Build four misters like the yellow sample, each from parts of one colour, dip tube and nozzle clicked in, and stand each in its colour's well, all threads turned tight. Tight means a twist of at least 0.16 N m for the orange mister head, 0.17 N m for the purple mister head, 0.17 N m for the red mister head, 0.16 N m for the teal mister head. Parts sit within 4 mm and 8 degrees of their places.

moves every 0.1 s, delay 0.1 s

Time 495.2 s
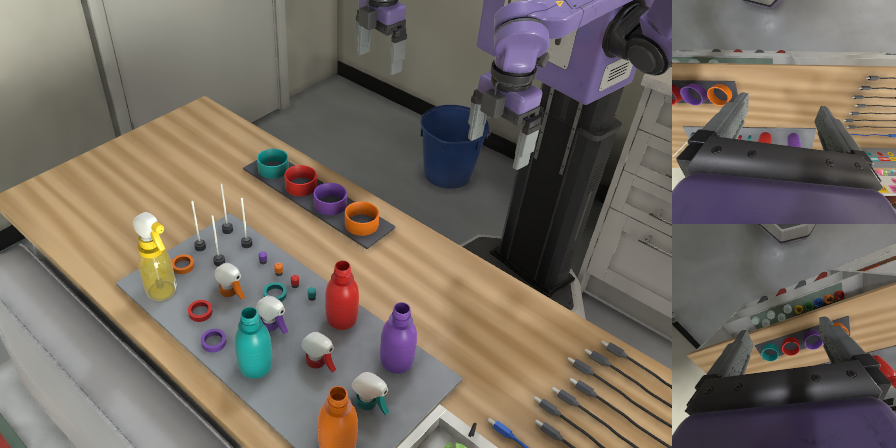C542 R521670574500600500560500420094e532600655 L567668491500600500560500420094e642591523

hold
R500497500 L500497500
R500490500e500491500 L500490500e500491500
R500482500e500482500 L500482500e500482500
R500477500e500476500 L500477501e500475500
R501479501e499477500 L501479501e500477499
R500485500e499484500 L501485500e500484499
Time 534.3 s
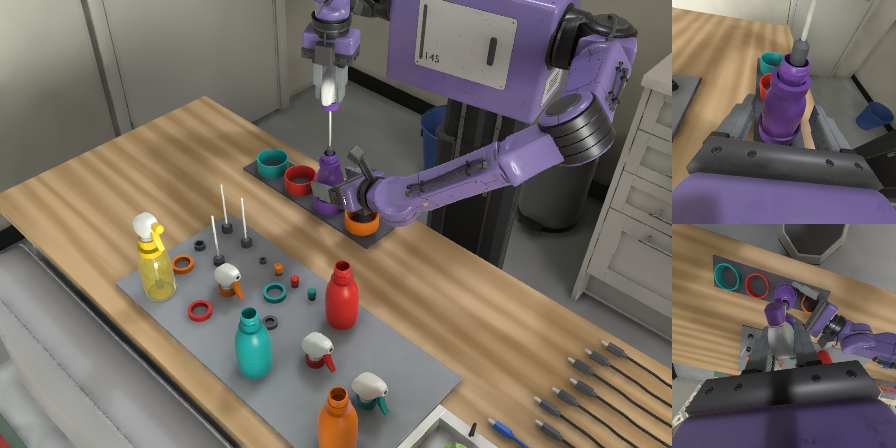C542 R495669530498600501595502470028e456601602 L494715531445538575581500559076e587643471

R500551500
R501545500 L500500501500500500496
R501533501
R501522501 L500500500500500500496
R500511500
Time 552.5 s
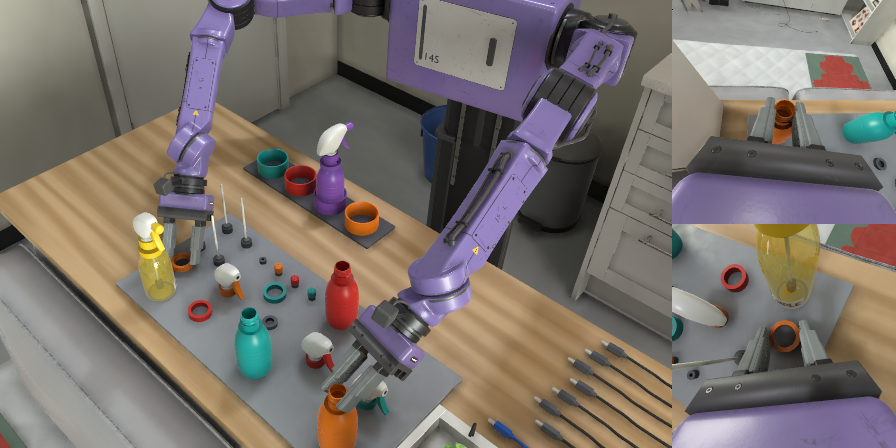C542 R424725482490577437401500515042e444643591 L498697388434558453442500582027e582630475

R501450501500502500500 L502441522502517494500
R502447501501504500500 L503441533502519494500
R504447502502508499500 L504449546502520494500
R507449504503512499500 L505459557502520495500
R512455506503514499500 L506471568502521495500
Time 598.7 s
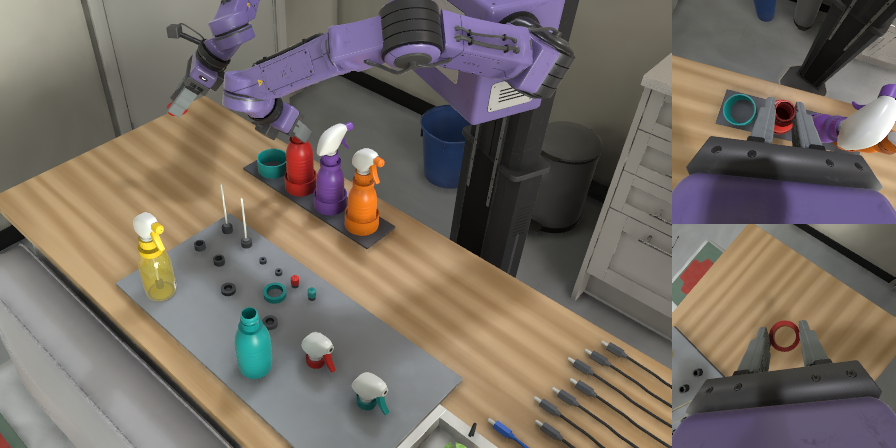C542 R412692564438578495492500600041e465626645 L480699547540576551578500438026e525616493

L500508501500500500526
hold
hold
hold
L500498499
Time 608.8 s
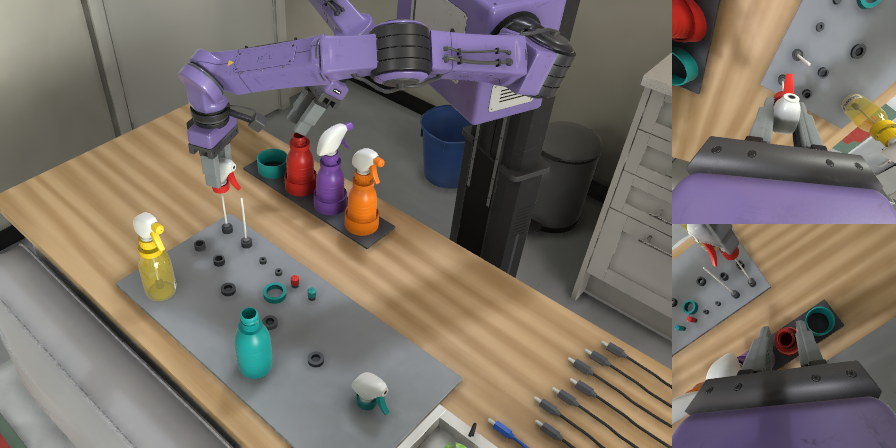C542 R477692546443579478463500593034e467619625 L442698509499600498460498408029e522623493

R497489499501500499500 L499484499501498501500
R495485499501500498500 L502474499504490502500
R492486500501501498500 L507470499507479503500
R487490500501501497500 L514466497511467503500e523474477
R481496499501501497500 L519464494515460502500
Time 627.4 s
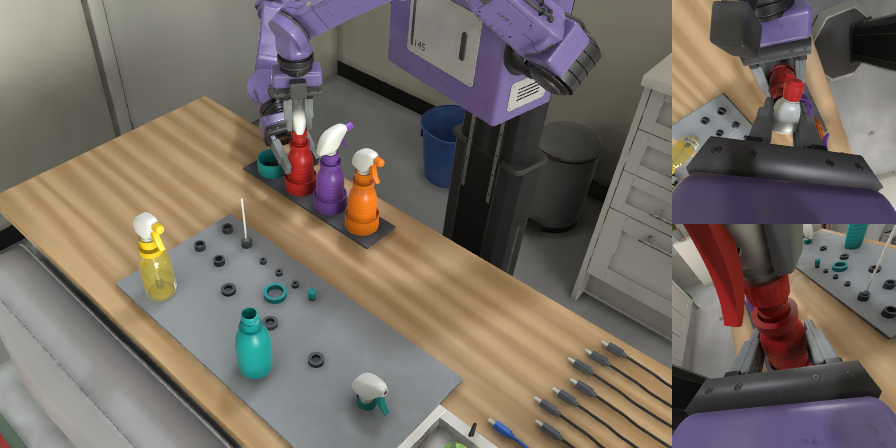C542 R481715543542537417411500455055e468659664 L479693546501600499599499512029e543595515

L500506500500502500500
L500504500500513500500
L500502500500526500500
L499503500500542500500e495511480
L499503500500553500500
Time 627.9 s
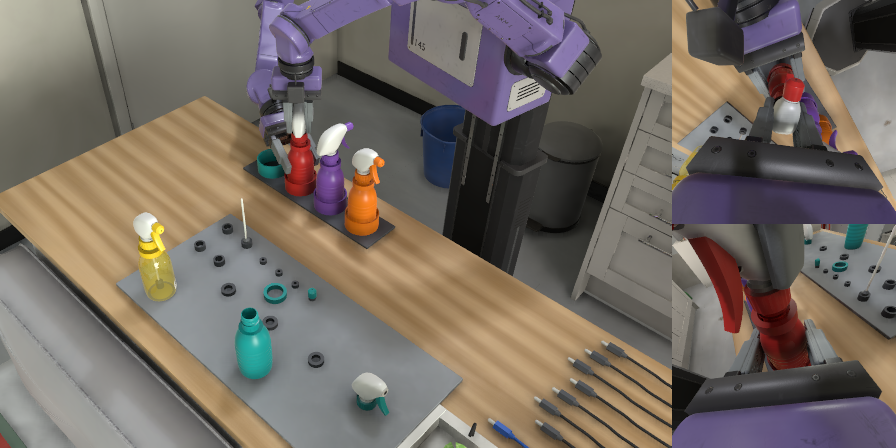C542 R481715543542537417411500455055e468659664 L479694546501600499599499484029e542597512

L499503500501559500500
L499503500501561500500e495519474
L499503501501561500500
L499503501501562500500e495522475
L499503501501562500500
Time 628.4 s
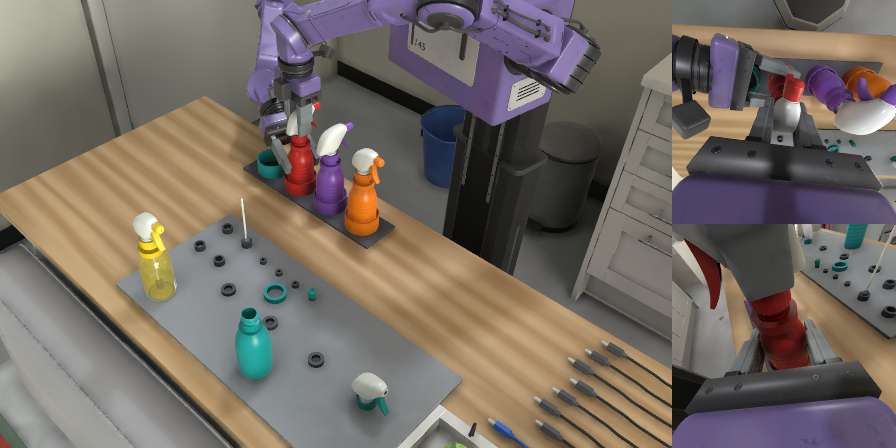C542 R481715543542537417411500455055e468659664 L479694546500600498546498411029e540605501

L499503501501562500500e496524477
L500503502501561500500
L500503502501561500500e497527480
L500502502501561500500
L500502502502562500500e498528482
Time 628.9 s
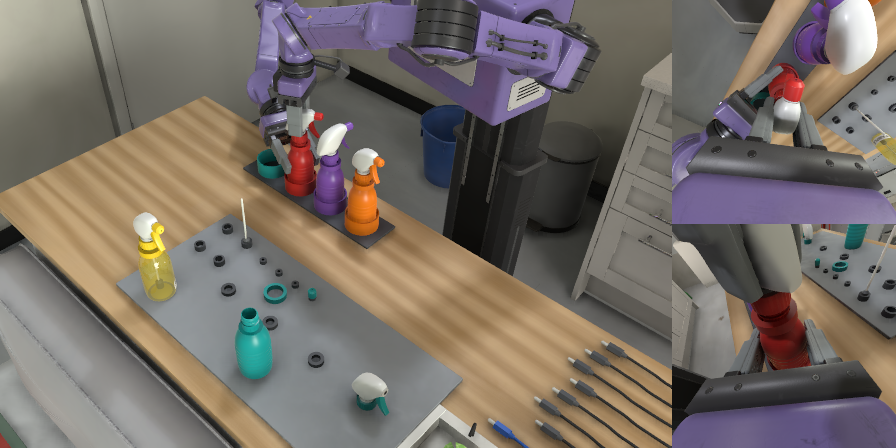C542 R481715543542537417411500455055e468659664 L479695546499600498453498412029e538615493

L500502502502562500500
L501502502502562500500e498528485
L501502502501561500500
L501502502501561500500e499527489
L501502501501561499500
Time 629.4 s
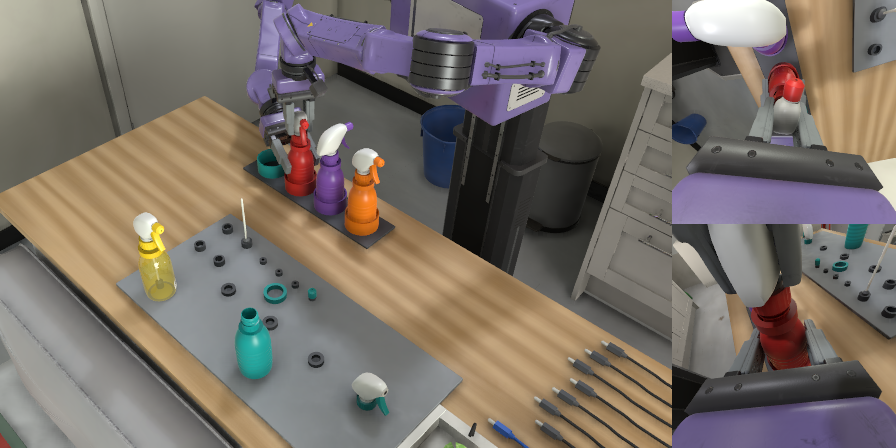C542 R481715543542537417411500455055e468659664 L479695546498600499401498488029e538626488

L501502501501562499500e499529492
L501502501501562499500
L501502501501561499500e500528494
L502502500501561499500
L501502500501561499500e500528497
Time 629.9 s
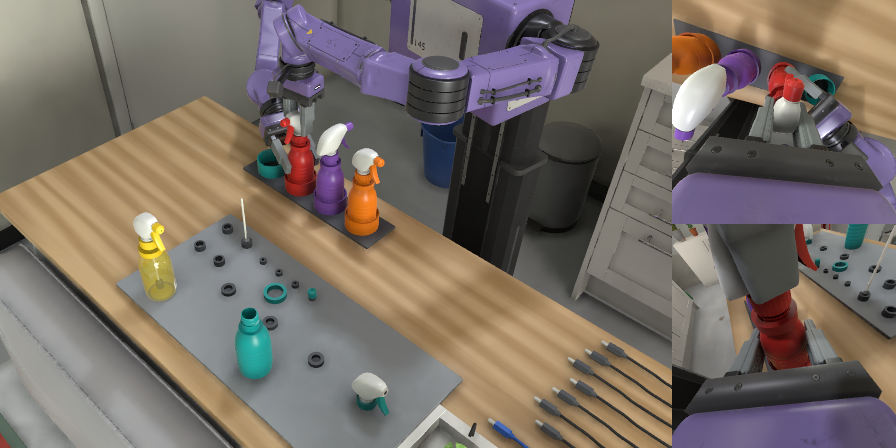C542 R481715543542537417411500455055e468659663 L479695546499600500433499574029e537637485

L501502500501562499500
L501502500501560499500
L501502500501553499500e500521501
L501502500501542500500
L501502500501526500500
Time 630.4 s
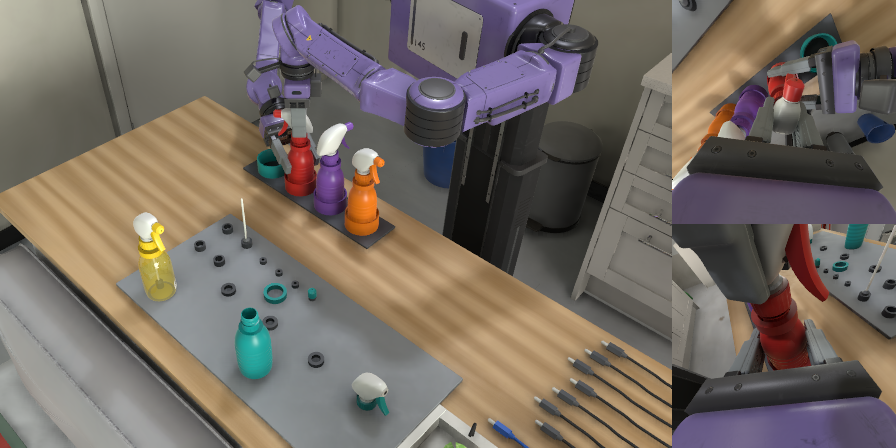C542 R481715543542537417411500455055e468659664 L479695546500600501512499599029e537646485

hold
L500502500501504499500
hold
hold
L501502501500500500535
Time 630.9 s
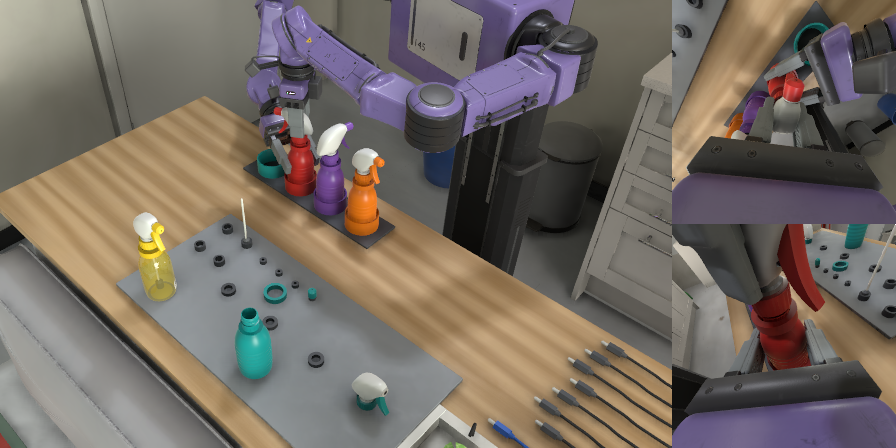C542 R481715543542537417411500455055e468659663 L479695546500600501523499597029e537647485

hold
hold
hold
L500498499501498499500
L500488499500489499500
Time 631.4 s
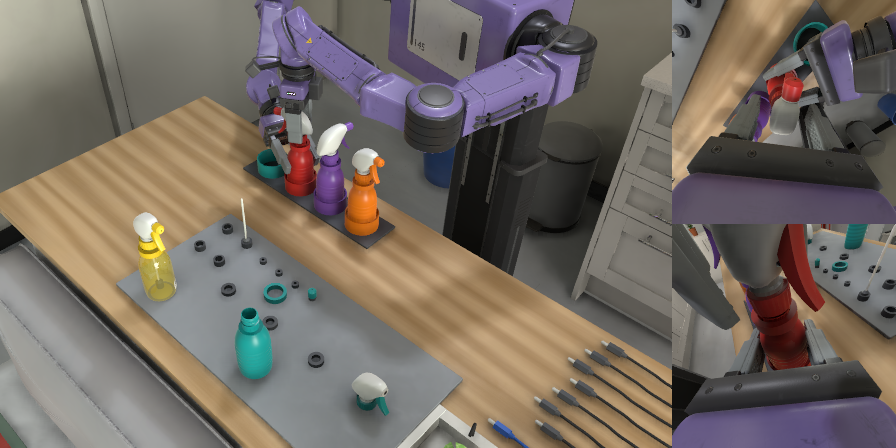C542 R481715543542537417411500455055e468659663 L480696546501600501522499597064e537647485

L500476500500476500500e499479499
L500468501500460500500
L500466501500448500500
L500473500500440500500e504459501
L500481500500436500500e505464502
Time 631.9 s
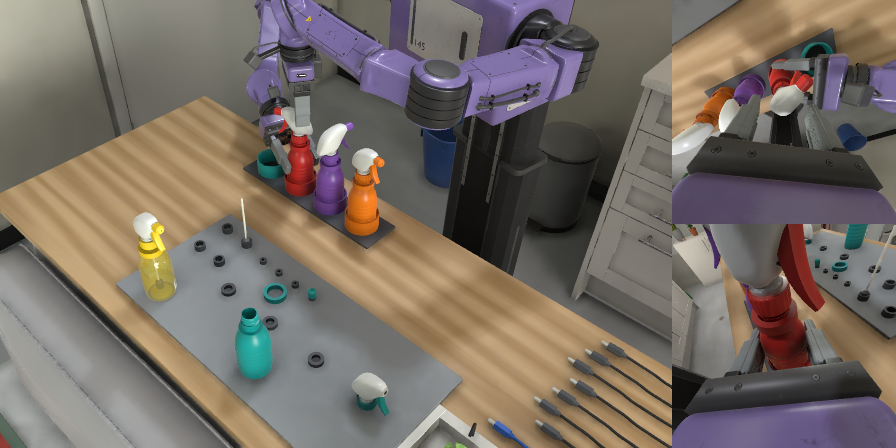C542 R481715543542537417411500455055e468659663 L479683546500600501461499592064e538632485

L500490500500435500500e505468504
L499495500500434500500e505470505
L499499501500434500500e505472507
L499500500500434500500
L500500500501435500500e505472511
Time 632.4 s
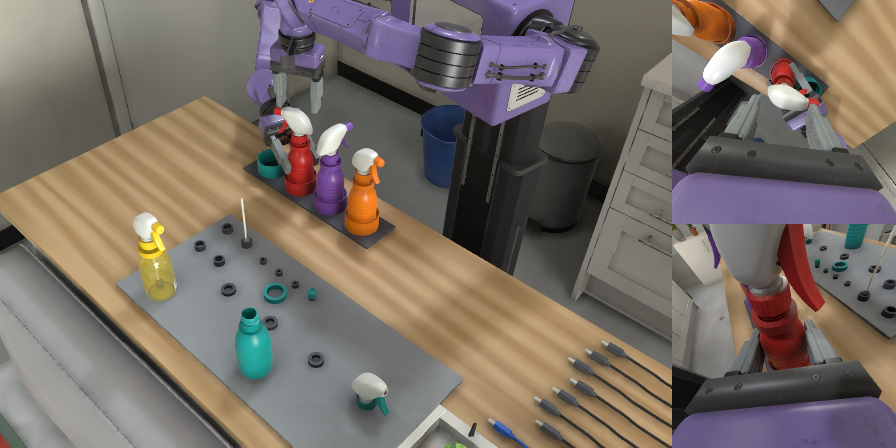C542 R481715543542537417411500455055e468659663 L479681547499600501401499513064e540618488

L499500500500436500500
L500505500500438500500e504477513
L499511499500439500500e502482513
L500522499501441500500e499488513
L500529499500445500500e497492515
